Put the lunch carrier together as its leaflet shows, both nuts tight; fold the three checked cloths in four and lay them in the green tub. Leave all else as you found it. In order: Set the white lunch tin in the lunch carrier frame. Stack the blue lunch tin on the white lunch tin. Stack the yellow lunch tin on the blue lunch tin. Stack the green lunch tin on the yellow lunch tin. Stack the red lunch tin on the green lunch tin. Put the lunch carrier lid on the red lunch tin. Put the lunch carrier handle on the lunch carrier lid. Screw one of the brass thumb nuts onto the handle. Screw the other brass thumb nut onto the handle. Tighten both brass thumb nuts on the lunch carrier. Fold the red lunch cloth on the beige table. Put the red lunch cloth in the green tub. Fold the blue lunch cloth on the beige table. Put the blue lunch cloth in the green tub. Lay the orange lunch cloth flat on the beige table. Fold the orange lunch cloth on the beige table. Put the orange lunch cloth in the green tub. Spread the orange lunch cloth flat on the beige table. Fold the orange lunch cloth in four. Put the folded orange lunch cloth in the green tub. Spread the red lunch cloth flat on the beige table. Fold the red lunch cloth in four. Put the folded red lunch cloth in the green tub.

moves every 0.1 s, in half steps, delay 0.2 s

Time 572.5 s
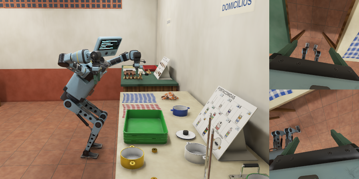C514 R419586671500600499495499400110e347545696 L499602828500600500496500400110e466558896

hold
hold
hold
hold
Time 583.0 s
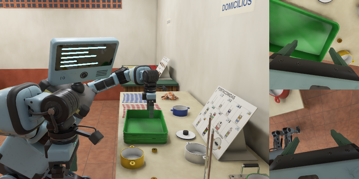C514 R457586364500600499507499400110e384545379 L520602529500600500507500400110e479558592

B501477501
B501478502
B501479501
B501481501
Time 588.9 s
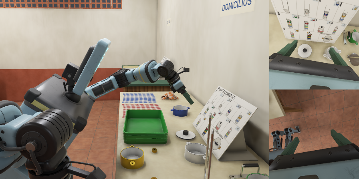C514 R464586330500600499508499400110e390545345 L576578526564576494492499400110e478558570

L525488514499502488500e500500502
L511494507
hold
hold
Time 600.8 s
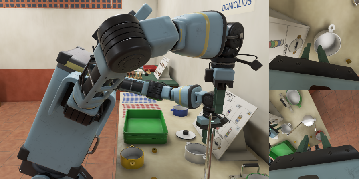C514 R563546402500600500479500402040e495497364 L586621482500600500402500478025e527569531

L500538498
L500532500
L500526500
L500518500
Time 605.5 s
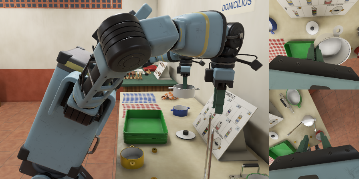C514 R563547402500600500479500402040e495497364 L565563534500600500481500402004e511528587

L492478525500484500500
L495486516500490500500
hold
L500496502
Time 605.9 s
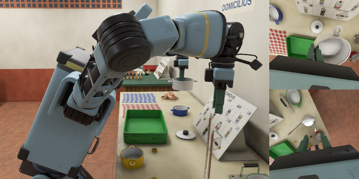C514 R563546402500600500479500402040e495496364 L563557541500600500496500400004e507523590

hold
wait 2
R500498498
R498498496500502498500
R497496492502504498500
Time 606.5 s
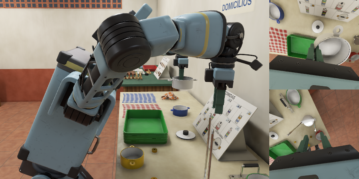C514 R563546402500600500479500402040e495496364 L563556542500600500498500400004e507523590

R497494486502504498500
R495492482500506498500
R494490479500508496500e481496492
R492488475502510496500e475496490
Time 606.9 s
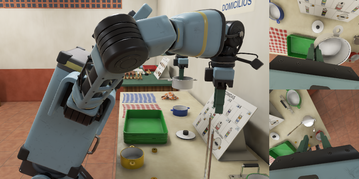C514 R562545399501600501475501403040e493497362 L563556542500600500498500400004e507523590

R490486471504512496500e473500486
R491486467504514494500e471500482
R489486465504514494500e468502479
R485486463504514494500e466504479
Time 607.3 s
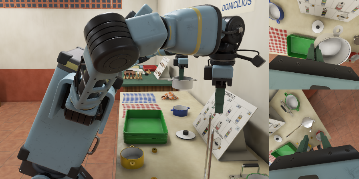C514 R560543394504600503468504405040e489496360 L563556542500600500498500400004e507523590

R483486461504516494500e462506479
R481486460507518493500e460508477
R481488458509518493500e458510477
R479492458511518493500e458514475
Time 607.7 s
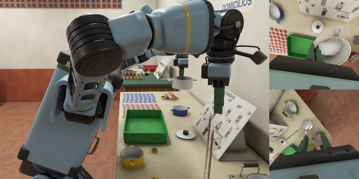C514 R556539384511599507456511411040e479498354 L563556542500600500498500400004e507523590

R477494458511518493500e456518474
R477496460513518493500e456522474
R477498462514518495500e458526475
R477500466514518495500e460530473
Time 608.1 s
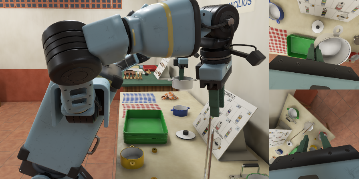C514 R552538375518597513445521419040e469502348 L563556542500600500498500400004e507523590

R478506468516518495500e462534473
R480508472519516493500e462538475
R482512478519516493500e466542475
R483514485518514495500e472544476
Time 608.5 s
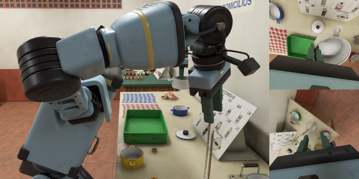C514 R547539368525594523436534431040e461510342 L563556542500600500498500400004e507523590

R487514489520512496500
R490518495522510498500
R494518502522508498500
R497518510520506498500e491550483 L500500500
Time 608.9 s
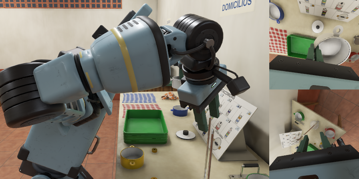C514 R544541365530589533432545442040e456517338 L563556542500600500498500400004e507523590

R501516518520502498500e501558482
R504516524520498498500e509556485
R506516529520494496500e511550489
R507516537518488495500e519552489
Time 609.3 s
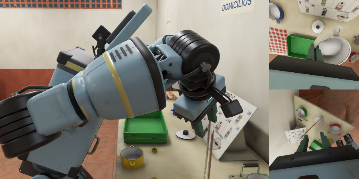C514 R544545368533582547431555453040e455529334 L563556542500600500498500400004e507523590

R507514541513480493500e529548492
R509514543509476493500e533542495
R509516543507474493500e536538497
R509514541503472492500e540528499
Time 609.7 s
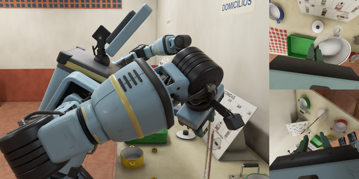C514 R545549377530574561440564451040e461542332 L563556542500600500498500400004e507523590

R507514541498470494500e544524503
R507510541497470492500e544518505
R507508543495472492500e546514506
R507504543493472493500e546504508 Le498498500
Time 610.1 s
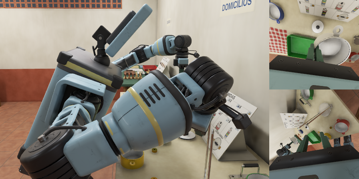C514 R547552386520572566456567440040e470547333 L563556542500600500498500400004e507523590

R505502541493472493500e543496509 Le500500500
R505500541491472491500e541492511 Le498502500
R503500538489472491500e543492511
R501494536489474491500e541486511
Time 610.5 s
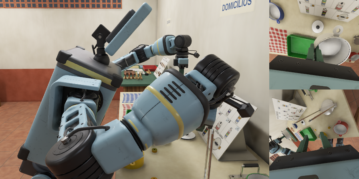C514 R548553394511575566472566430040e477547334 L563556542500600500498500400004e507523590

R501494532487476493500e533478513 Le498496500
R500498526484478495500e531476515
R501496516482482495500e527478514
R504498502480488496500e519474512 L500496500498500500500
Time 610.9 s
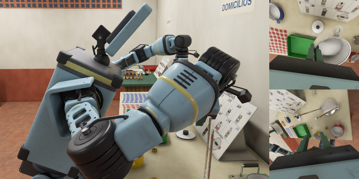C514 R549552401503580559490559420040e486544337 L563557542500600500498500400004e507522590

R505502488476494498500
R508502477472498500500e515474511
R509502467470504502500e511470511
R507500458468508503500e507474509
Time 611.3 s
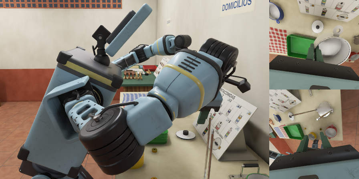C514 R550552400501590543498543410040e492538340 L563556542500600500498500400004e507522591

R506498454470510504500e509480509
R506496454472512504500e504480506
R503494456474512502500e502478506
R501490462476512502500e502480506
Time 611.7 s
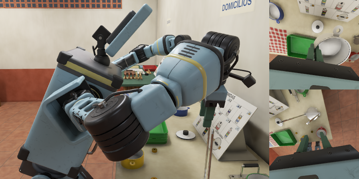C514 R551552392501597524491524403040e493534342 L563556542500600500498500400004e507522591

R501490466480512502500e504484506
R500492472482510501500e502488504
R500492476486508501500e498490502
R499492482490506501500
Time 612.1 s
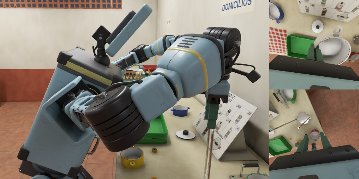C514 R552550383501600506481506402040e493529343 L563556542500600500498500400004e507523591

R499496488492504501500
hold
R500500498
hold
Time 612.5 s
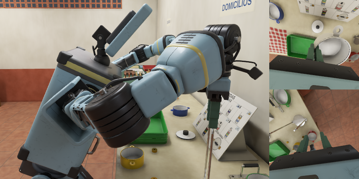C514 R552549380500600500478500402040e493528344 L563556542500600500498500400004e507523591

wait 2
R502502506
R505506512500500500490
R508510521
R514514529500502500500
R517518537500504500500
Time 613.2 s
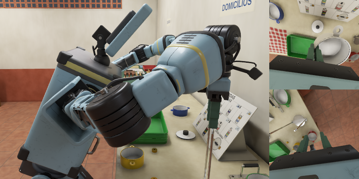C514 R552550382500600500478500402031e495528344 L563556542500600500498500400004e507523591

R521522544
R520524548500502500500
R520524550500502500500
R519522544500504498500e522488520
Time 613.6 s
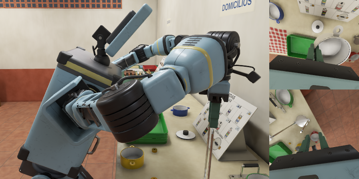C514 R556554390500600500476500403030e500527348 L563556542500600500498500400004e507523591

R517518535
R510510523
R505506512
R504504506
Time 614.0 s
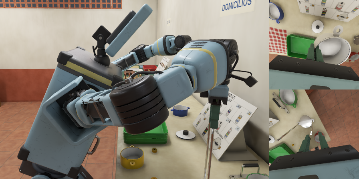C514 R560558399500600499474500403030e505525352 L563556542500600500498500400004e507523591

hold
hold
hold
R498504498
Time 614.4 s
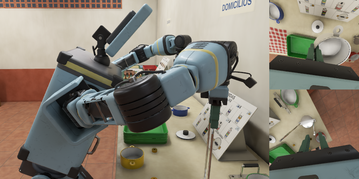C514 R561559400501600500474500403030e505525352 L563556542500600500498500400004e507523591

R498510498
R500520500
R500530500
R500538500
R500540500
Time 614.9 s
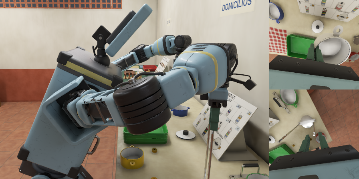C514 R561562400501600500474500403030e505527351 L563556542500600500498500400004e507523591

R500538500
R500534500
R500524500
R500514500
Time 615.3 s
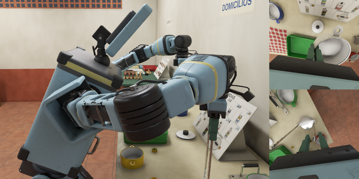C514 R561570400500600500474500403030e505529350 L563556542500600500498500400004e507523591

R500506500
hold
hold
R500500500500500500470
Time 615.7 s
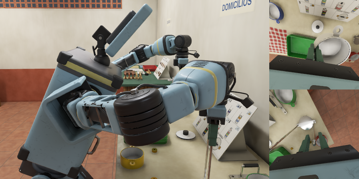C514 R561573400500600500474500403030e505531350 L563556542500600500498500400004e507523591

hold
hold
hold
hold
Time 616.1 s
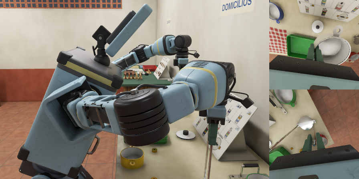C514 R561573400500600500474500403009e505531350 L563556542500600500498500400004e507523591

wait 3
R500498500
R500496500
R500492500
R500488500
R500482500
R500478502
R500478504
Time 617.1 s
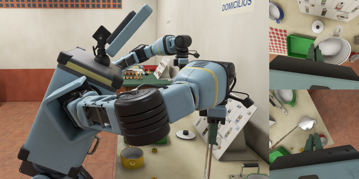C514 R561573400500600499474499403008e505530350 L563556542500600500498500400004e507523591

R500482502
R500482500506500498500
R500484500e496492500
Re496492500
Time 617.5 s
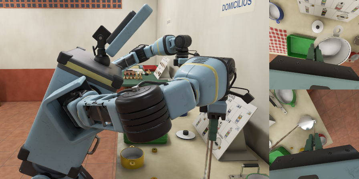C514 R561570400500600498474498403008e505530350 L563556542500600500498500400004e507523591

L498500500
R498494502506500498500
R498494502
hold
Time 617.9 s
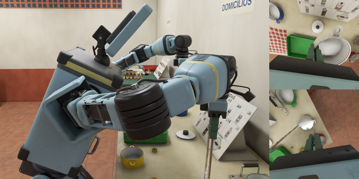C514 R561569400500600499474499403008e505529351 L563556542500600500498500400004e507523591

R502494506504498498500
R503494512504494498500
R504494520504488498500
R506494529504482498500
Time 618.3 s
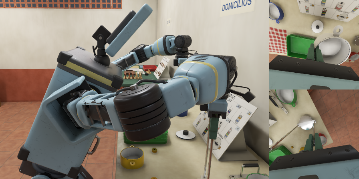C514 R561569400500600500475500403008e505529350 L563556541500600500498500400004e507523591

R509494535504478498500
R511494539504476498500
R511494541504474498500
R509494541504474498500
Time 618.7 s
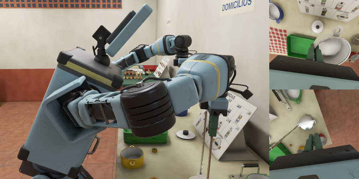C514 R563569407500600500490500401008e510528355 L563556542500600500498500400004e507523591

R509494541504476498500
R509494541504474500500e524486530
R511494541504474500500
R511494541504474500500
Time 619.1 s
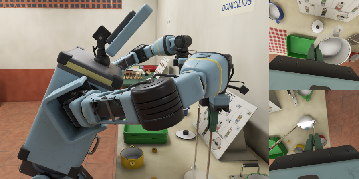C514 R565569414501600500507500400008e514527359 L563556542500600500498500400004e507523591

R511494541504474498500
R509494541504474500500
R509494541504474500500
R509494541504474502500
